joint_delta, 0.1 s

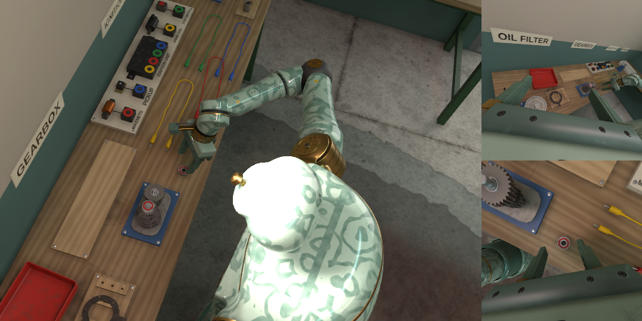R joints 54 74 -66 129 -134 78 -15, 386 -274 66, 21 22 -95, 74 -68 0, 58. L joints -25 55 85 142 -94 96 -17, 295 353 373, 73 -49 -47, -44 -87 24, 110. Torso joints 354. Base. Camera 94 458 1378, 10 -52 -85, -91 -40 14

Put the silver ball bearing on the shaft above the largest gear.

R487506498502480492536500 B500500500
